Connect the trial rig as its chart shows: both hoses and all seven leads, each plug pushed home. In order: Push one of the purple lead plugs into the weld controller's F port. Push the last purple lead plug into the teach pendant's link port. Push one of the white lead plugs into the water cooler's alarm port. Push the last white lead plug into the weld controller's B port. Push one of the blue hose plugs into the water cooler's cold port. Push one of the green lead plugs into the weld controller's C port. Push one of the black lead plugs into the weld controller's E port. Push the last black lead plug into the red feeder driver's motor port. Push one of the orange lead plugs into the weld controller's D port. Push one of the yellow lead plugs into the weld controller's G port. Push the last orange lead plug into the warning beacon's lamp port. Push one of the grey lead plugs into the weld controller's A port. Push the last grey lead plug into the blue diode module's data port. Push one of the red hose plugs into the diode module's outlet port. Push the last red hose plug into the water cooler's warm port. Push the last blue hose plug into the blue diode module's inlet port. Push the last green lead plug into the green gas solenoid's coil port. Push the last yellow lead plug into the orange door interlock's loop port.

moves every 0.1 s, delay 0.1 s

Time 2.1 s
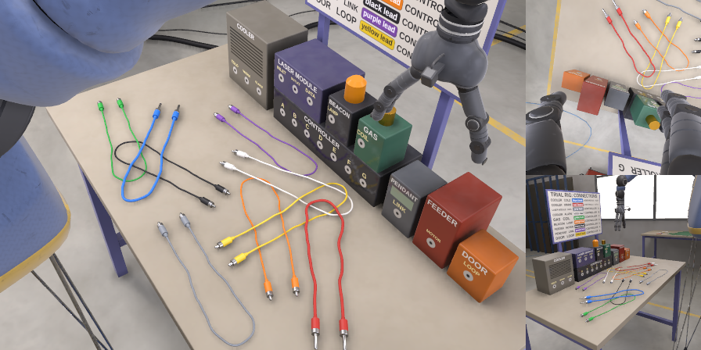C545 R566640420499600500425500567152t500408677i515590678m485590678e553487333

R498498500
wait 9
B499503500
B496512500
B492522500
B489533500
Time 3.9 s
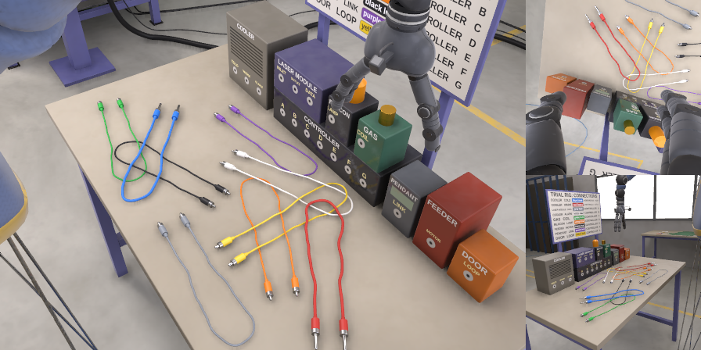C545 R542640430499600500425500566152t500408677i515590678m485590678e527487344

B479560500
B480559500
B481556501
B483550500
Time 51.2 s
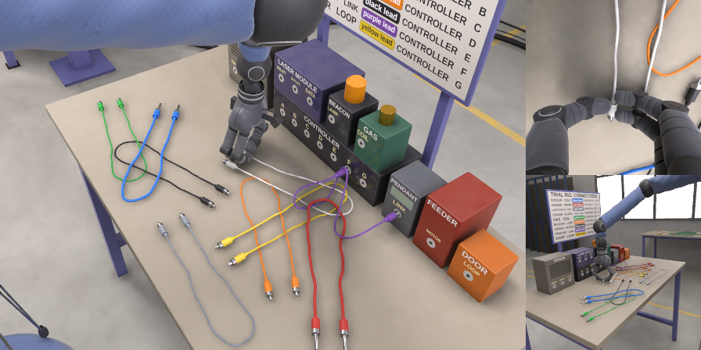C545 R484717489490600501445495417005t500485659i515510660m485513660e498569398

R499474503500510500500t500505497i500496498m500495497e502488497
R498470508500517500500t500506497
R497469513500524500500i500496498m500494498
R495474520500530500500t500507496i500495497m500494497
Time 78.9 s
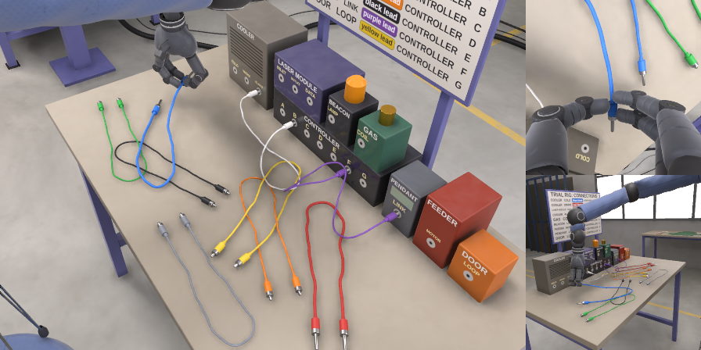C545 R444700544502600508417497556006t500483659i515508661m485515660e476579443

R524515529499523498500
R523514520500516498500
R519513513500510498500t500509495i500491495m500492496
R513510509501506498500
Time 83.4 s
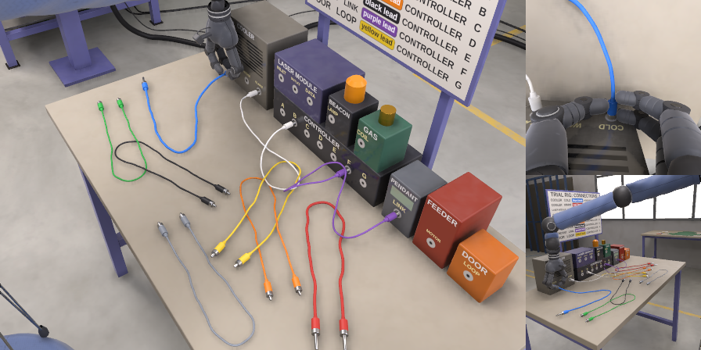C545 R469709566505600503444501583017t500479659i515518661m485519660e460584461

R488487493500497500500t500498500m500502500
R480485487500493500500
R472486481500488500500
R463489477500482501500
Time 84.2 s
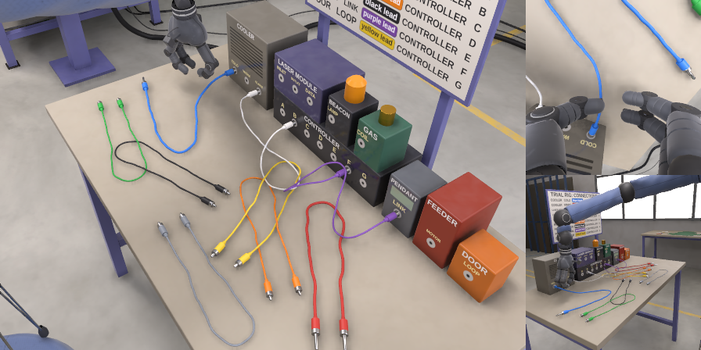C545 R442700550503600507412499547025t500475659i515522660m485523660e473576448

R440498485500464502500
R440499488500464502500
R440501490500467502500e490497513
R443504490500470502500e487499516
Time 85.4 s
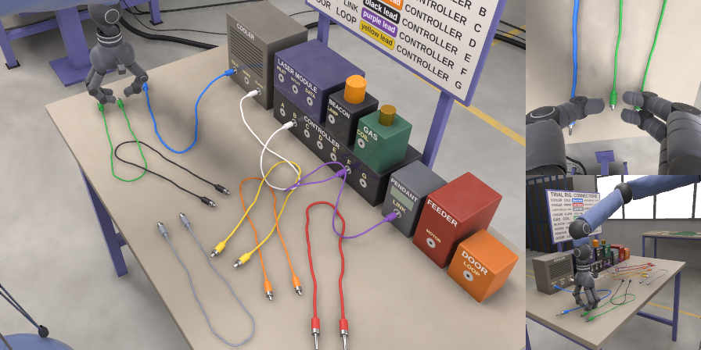C545 R397712540492600505410495457025t500475659i515523660m485523660e464581457

hold
hold
hold
R499502499
R498504499
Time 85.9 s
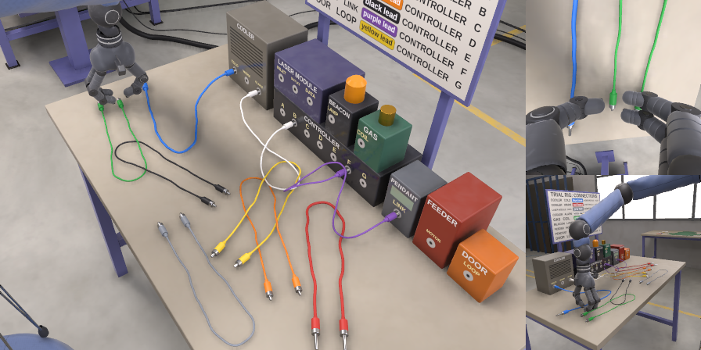C545 R397712540492599506410495458025t500475659i515523660m485523660e464581457

R498504500
R499504500500501500500
R499504500
R499504500
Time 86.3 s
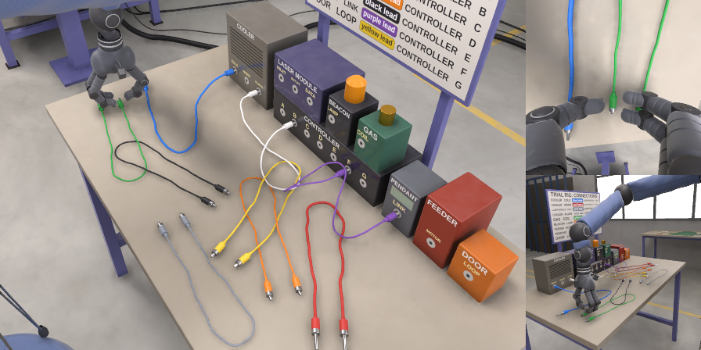C545 R397715540491599505409494458025t500475659i515523660m485523660e464583457

R498504499
R498504499
R499504500
R499504500
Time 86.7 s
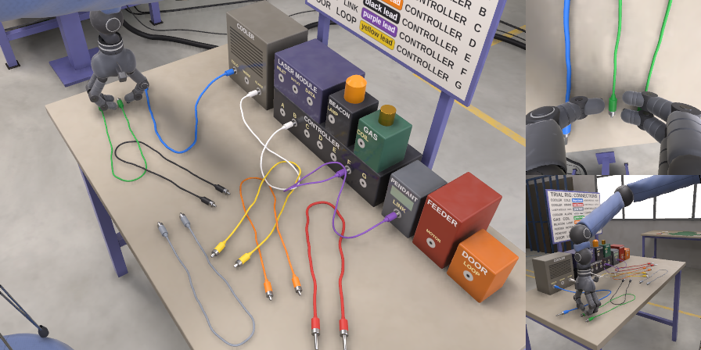C545 R397717540491599505409494458025t500475659i515523660m485523660e463584457

R499505500
R499504500
hold
R498499500
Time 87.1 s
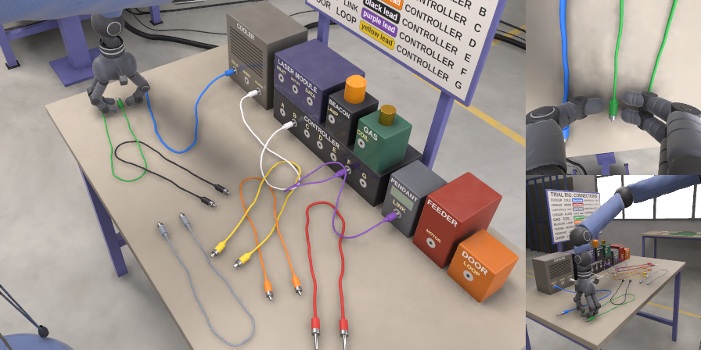C545 R397719540491599505409494458025t500475659i515523660m485523660e463586457

hold
hold
Rt500506500i500495500m500496500
Rm500495500
Rt500505500i500495500m500495500
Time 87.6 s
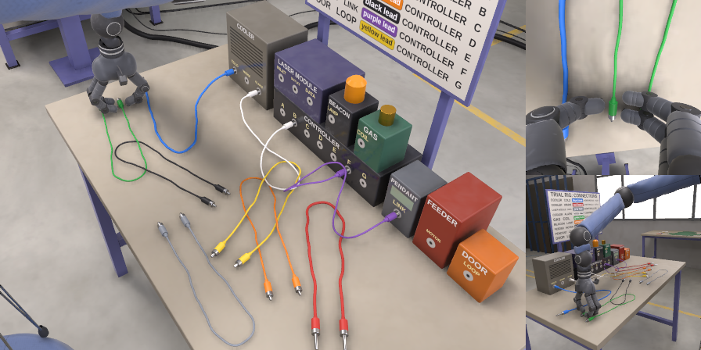C545 R396719540491599506409495458020t500478659i515520660m485521660e463586457

Rt500503500i500494500m500495500
Rt500503500i500495500m500495500
Rt500503500i500494500m500495500
Rt500504500i500494500m500495500
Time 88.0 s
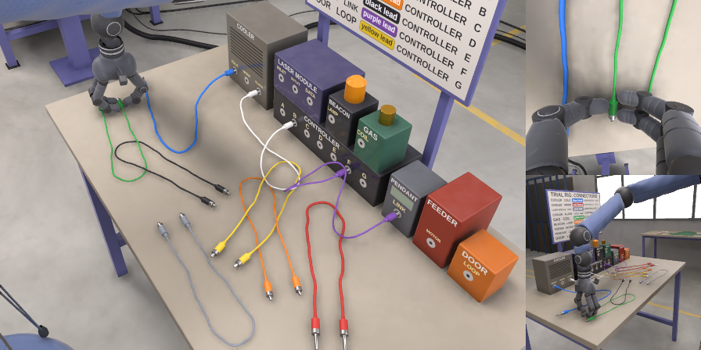C545 R397719540491599506409495458009t500483659i515514660m485515660e463586457

Rt500504500i500494500m500495500
Rt500502498i500498498m500498499
Rt500504497i500496497m500496498
hold
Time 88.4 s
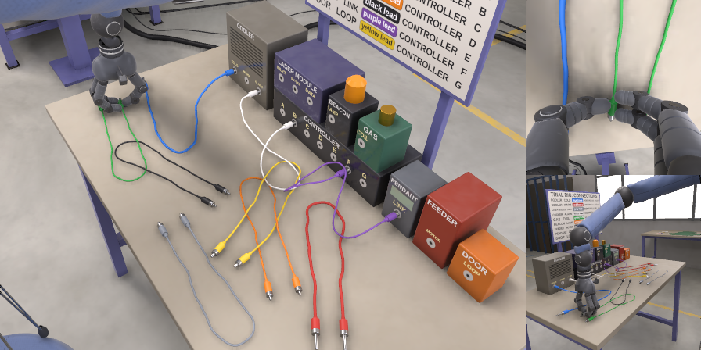C545 R396719540491599506409495458005t500484660i515511661m485513661e463585457

hold
R499494500t500505498i500496498
R499487499500501500500
R501479499500502500500t500506497i500495498m500495498
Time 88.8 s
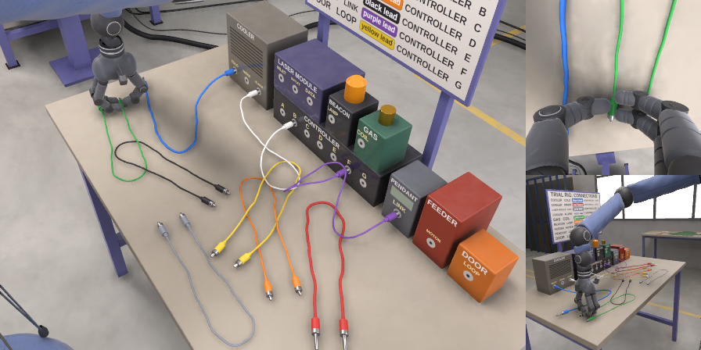C545 R397718540491599506409495458005t500484659i515510660m485513661e463585457

R503473498500503499500e507483497
R509465495500506499500m500494497e511477494
R516459493500509500500t500507496i500494497
R524456488500511500500
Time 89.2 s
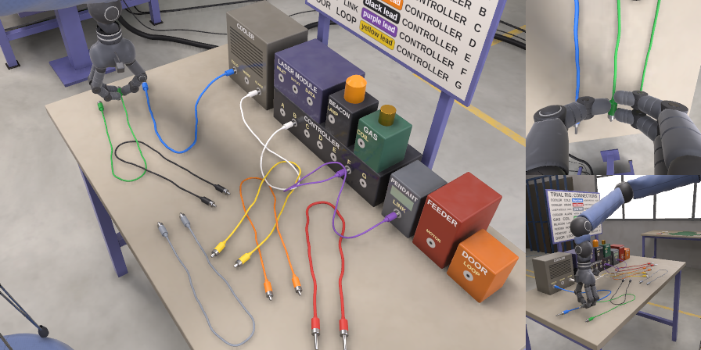C545 R400704538493599507406496466004t500485659i515510660m485513661e470575452

R531455485499513500500t500508495m500493496
R539461481499515500500
R544472477499516499500t500509495i500493496m500492496e526483464
R549483475499517499500e525489461
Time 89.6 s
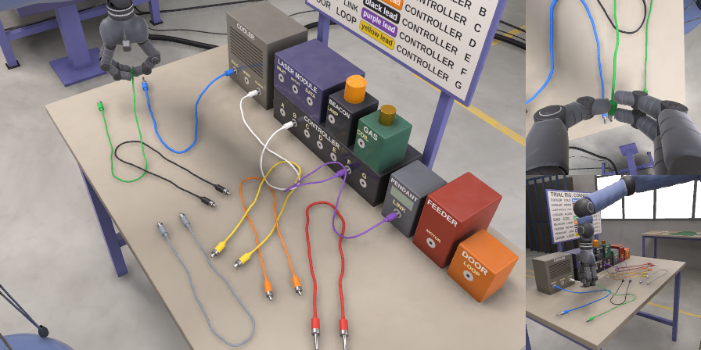C545 R416687531495599509401496486004t500485659i515510660m485513661e481565438

R551492474499518500500e524496458
R552497472499519499500t500510494i500492496m500491495e522499458
R552499472500519499500e519499460
R552499472500519499500t500511493i500491495m500490494
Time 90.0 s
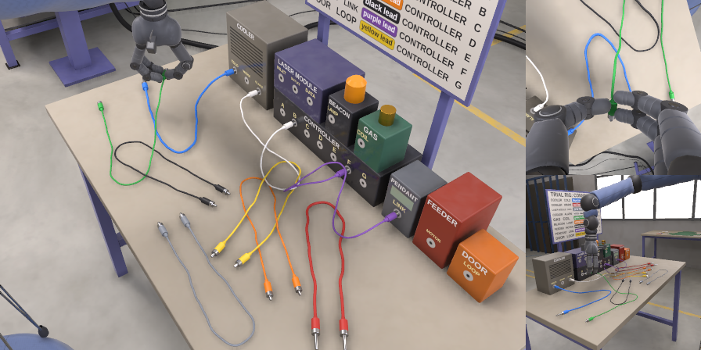C545 R439683519498600509401497514004t500485659i515509660m485513661e492563419

R552498472499519499500
R552498472499519499500t500512493m500489495
R552499473499518499500e511500464
R552500473500518498500t500513492i500490494m500488494e509498467
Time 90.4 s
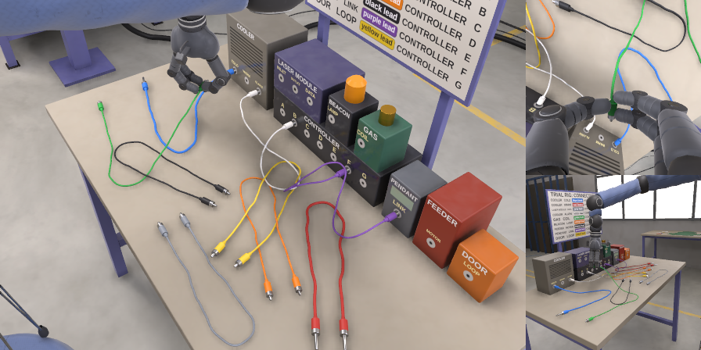C545 R464683507501600509410498543004t500485659i515509660m485513661e498563401

R551501473500518498500e508499468
R550508474499517499500
R550515476499516499500
R545526481500515499500
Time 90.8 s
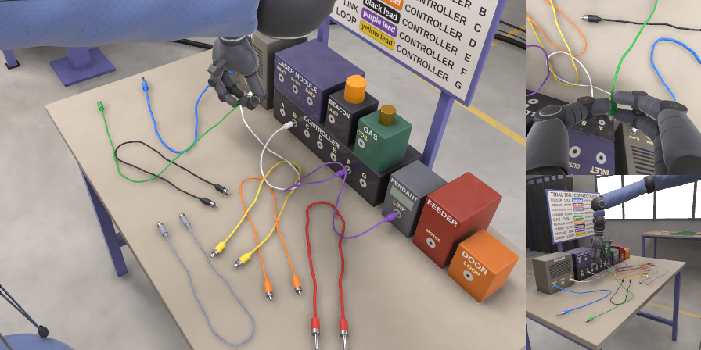C545 R485685496504600507422499563004t500485659i515509660m485513661e500563390

R538535485500514499500
R530535491500511499500e498519500
R523531496500508498500e497517506
R517523500500505498500e497514507
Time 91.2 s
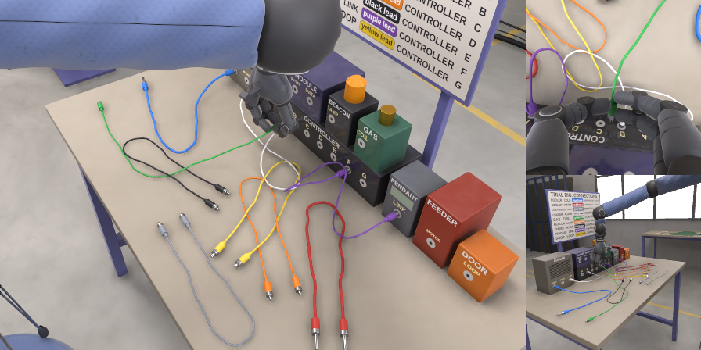C545 R504702489506600505438500579004t500485659i515509660m485513661e500572386

R514517503500504499500e497512508
R509510504e497510507
R504505504e498505506
R501500503
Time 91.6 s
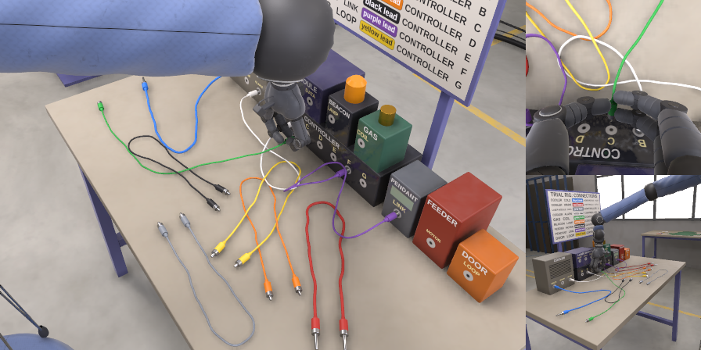C545 R510709490507600504442501582004t500485659i515509660m485513661e499575389

hold
R499498499
hold
R499499500
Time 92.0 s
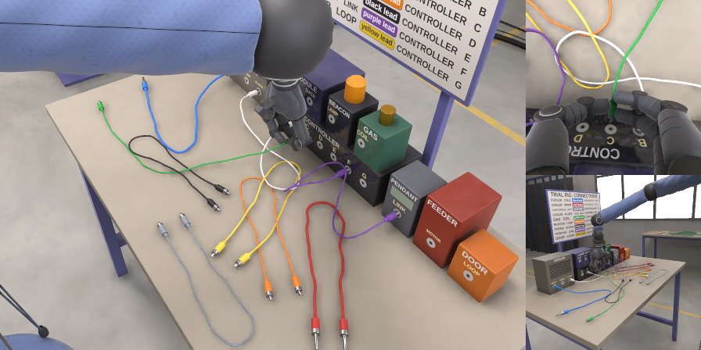C545 R511709491507600504442501582004t500485659i515509660m485513661e499575389

R500499501
R502499502500499500500
R503499503
R502499503
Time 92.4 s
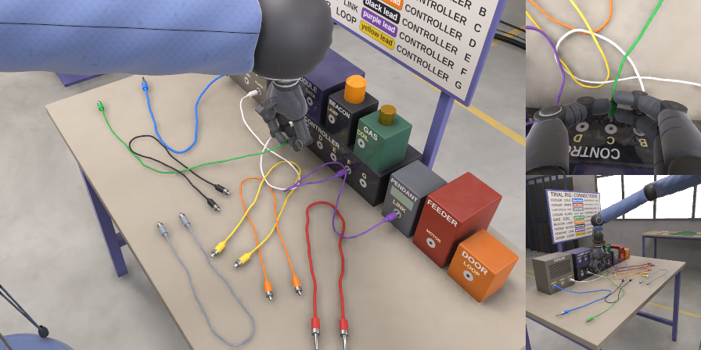C545 R512710492507600504442501581004t500485659i515509660m485513661e499576390

R502498502500499500500
R503498502
R503499502
R502499503
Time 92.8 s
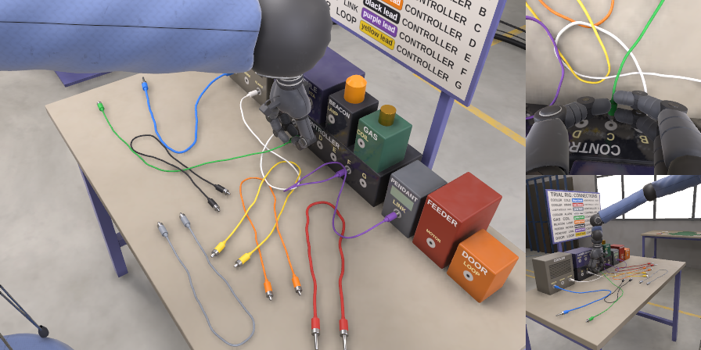C545 R514710493507600505441500581004t500485659i515509660m485513661e499576391

R502498503
R502498502
R502498502
R502498502
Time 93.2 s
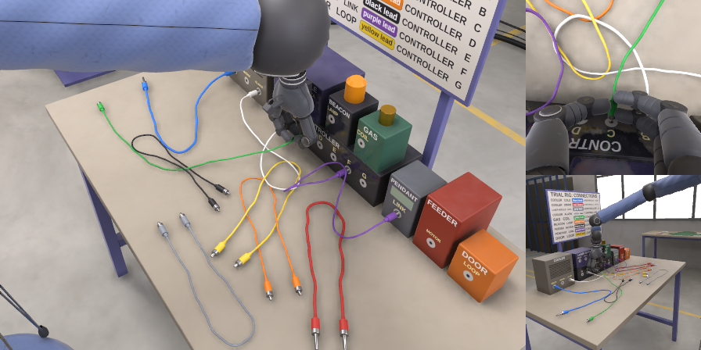C545 R515710494507600504441500581004t500485659i515509660m485513661e499576392

R503498503
R503498503
R504498503
R505498504501500499500
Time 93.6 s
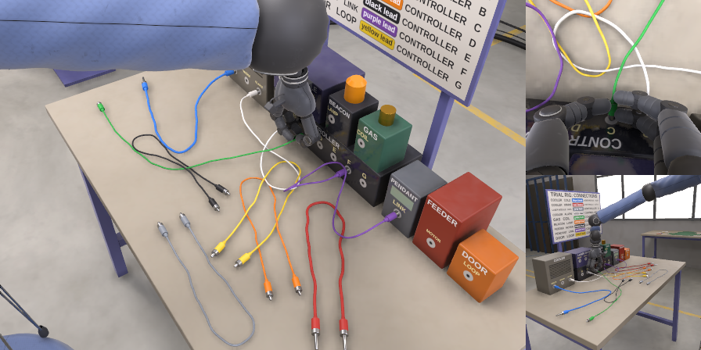C545 R516710494507600504441500581003t500485659i515509660m485513661e498576393

R506497504
R506497504
hold
hold
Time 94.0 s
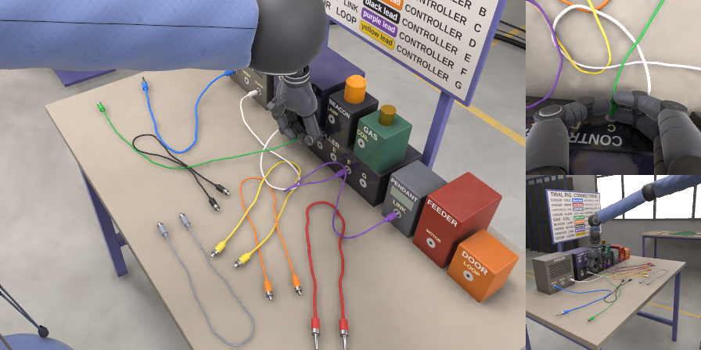C545 R517710495507600505441500580003t500485659i515509660m485513661e498576394

hold
R501498501t500512493i500491495m500490494
R499498500t500503497i500500498m500498497
R499497500t500494500i500510499m500506498
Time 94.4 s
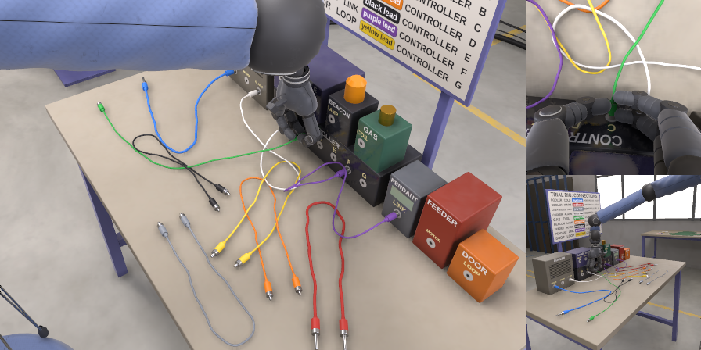C545 R517710495507600505441500580003t500485659i515509660m485513661e498576393

R498495500t500491500m500510500
R497492499t500490501i500512501m500510501
R495490497t500495500i500507501m500505501
R488487493500503500500t500499500
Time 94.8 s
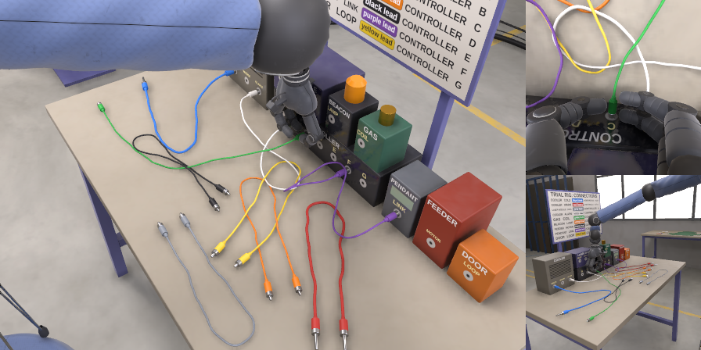C545 R517708495508600505441500581023t500476659i515521660m485522660e499575392

R481486488500507500500i500501500
R473486482500513500500e503498485
R465488478500520501500e503499483
R460491474500527501500e502504483
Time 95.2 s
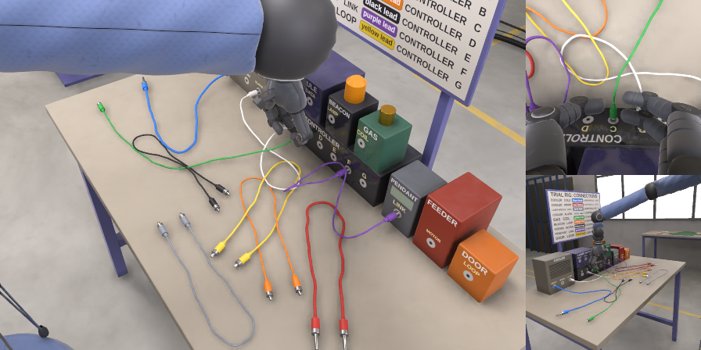C545 R507702489509600504454500589024t500476659i515523660m485523660e501573384

R456493471500533501500e501508483
R456494471500535500500e501507484
R457496471499535501500
R457498470499535501500
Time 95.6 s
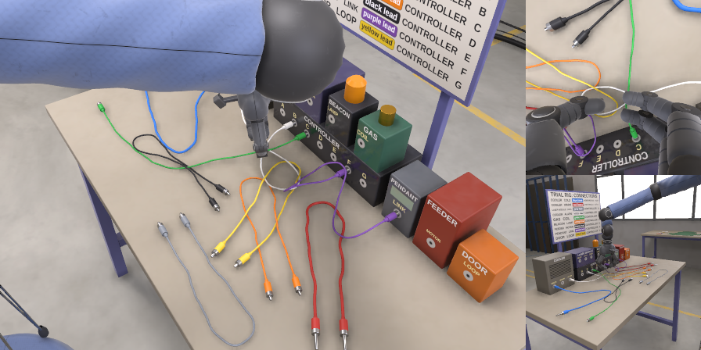C545 R491700477510600501496499600024t500476659i515523660m485523660e501575377

R457501469499534501500e499510489
R462510473499529501500e500503495
R471518480500523501500e500495505
R483522488499516500500e501493509
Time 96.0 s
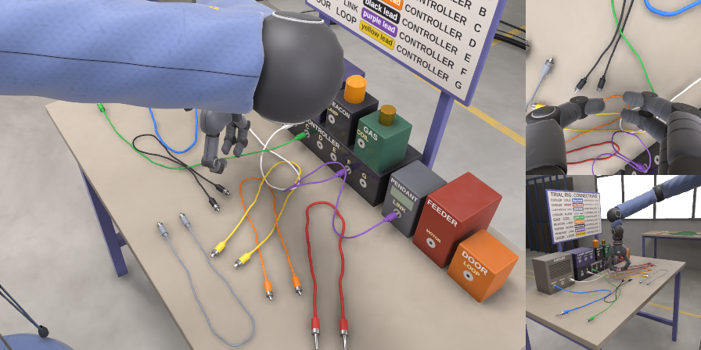C545 R472703463508600496548499588024t500476659i515523660m485523660e501577374

R493520495499509500500e499501509
R497516499500504501500e499505502
R498509499e499505499
R499503499500500500500
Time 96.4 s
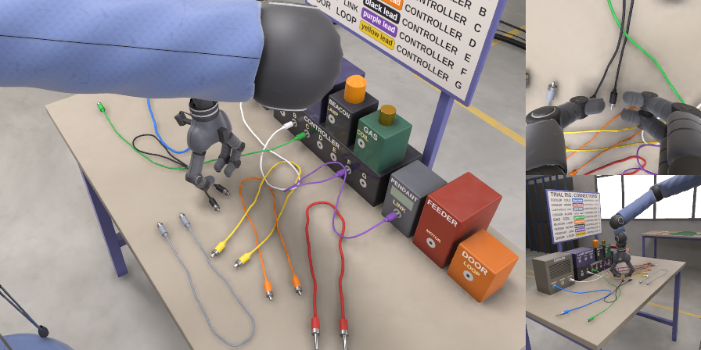C545 R469711461507600495559500581024t500476659i515523660m485523660e501577377

hold
hold
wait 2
R499499500
R499501500500502500500
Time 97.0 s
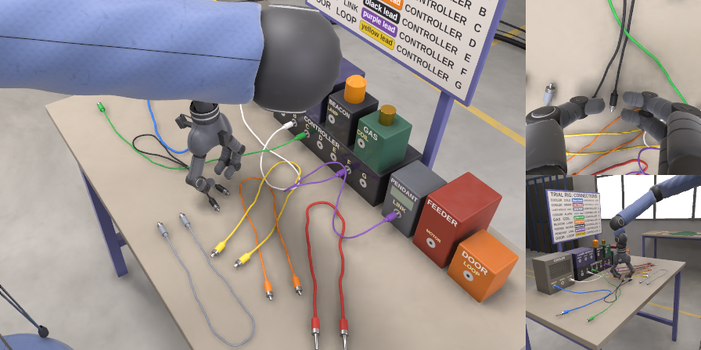C545 R469712461507600495559500581024t500476659i515523660m485523660e501578377

R499503500500503500500
R499503501500503500500
R499503501500503500500
R498504500501504500500
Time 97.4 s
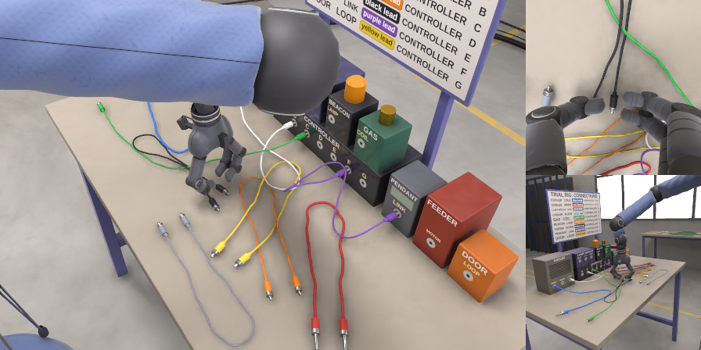C545 R469714461507600494562500578024t500476659i515523660m485523660e501579377

R498504500501503500500
R499503500500502500500
R499503500
R499504500
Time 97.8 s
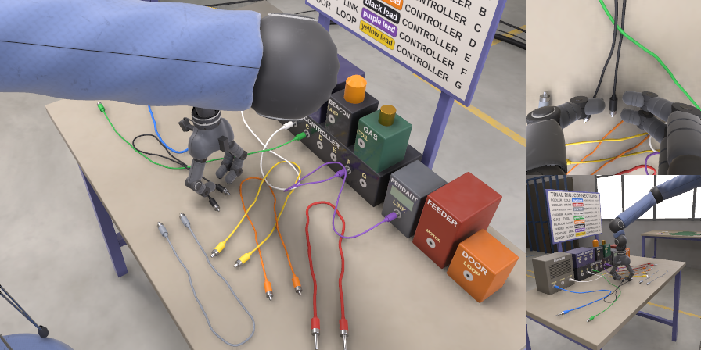C545 R469716461506600494565500576024t500476659i515523660m485523660e500581377

R499504500
R499503500
R498502500
hold
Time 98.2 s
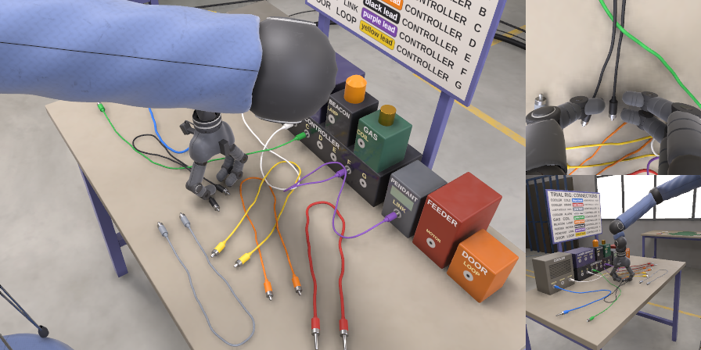C545 R469719461506600494565500576024t500476659i515523660m485523660e500582378

hold
hold
Rt500503500i500498500m500497500
R499499500t500505500i500495500m500495500
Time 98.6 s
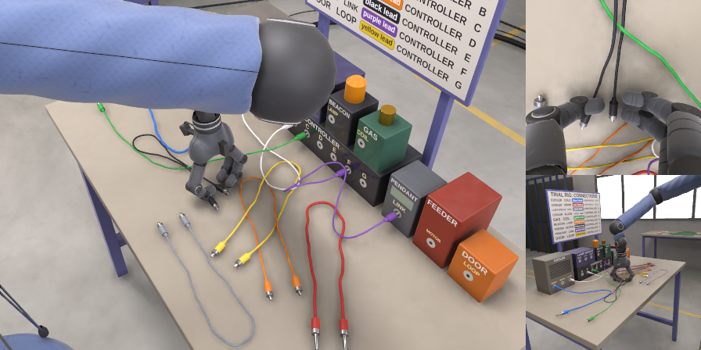C545 R469719461506600494565500576024t500476659i515523660m485523660e500582378

Rt500505500m500495500
Rt500504500i500495500m500494500
Rt500503500i500495500m500495500
Rt500503500i500495500m500494500
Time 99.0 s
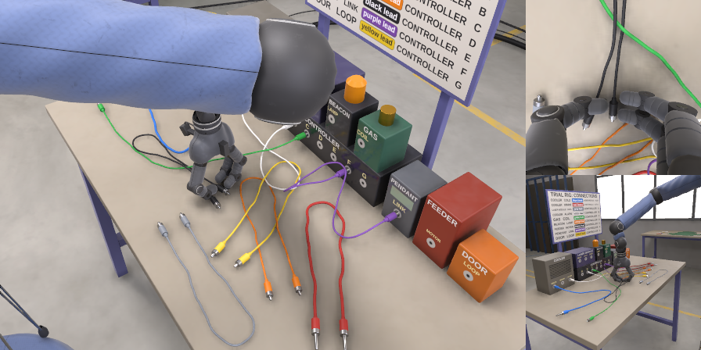C545 R469719461506600494565500576012t500482659i515517660m485516661e500582377

Rt500503500i500495500m500494500
Rt500504500i500495500m500494500
Rt500499499i500495500m500500499
Ri500495500
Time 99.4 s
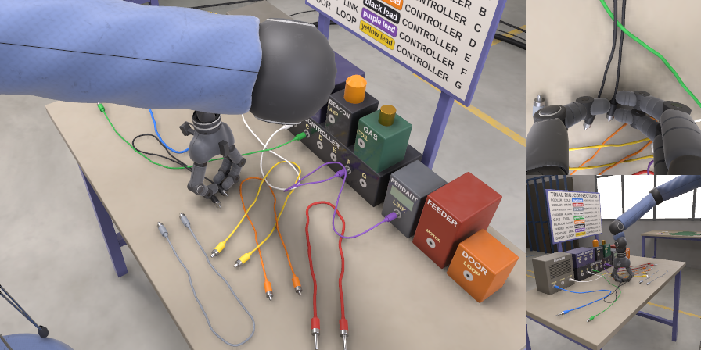C545 R469719461506600494565500576005t500484660i515511660m485512661e500582378

R499499500t500499499i500495500
Rt500502499i500499499m500499499
Rt500505498i500498498m500497499
hold
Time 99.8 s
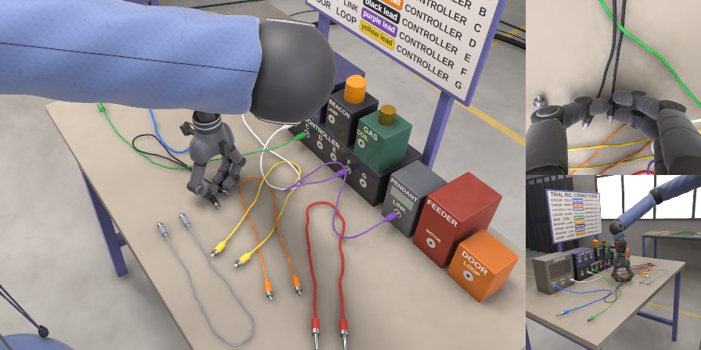C545 R469719461506600494565500576005t500483658i515508660m485512660e500582378

Rm500497499
Rm500496498
Rt500505498i500497498
Rm500495498
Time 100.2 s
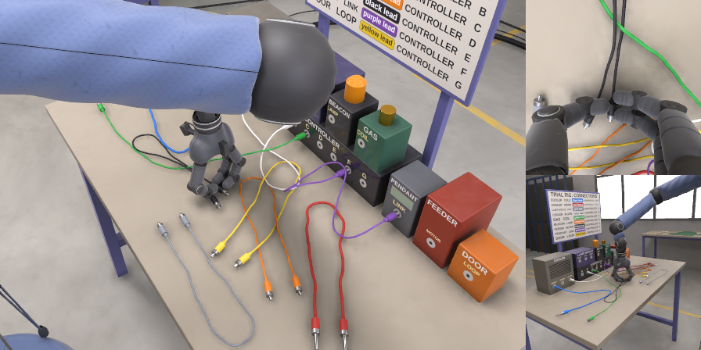C545 R469719461506600494565500576004t500483659i515509660m485512660e500582378

Rt500506497i500496498
hold
Rt500507496i500495497m500494497
R499498500
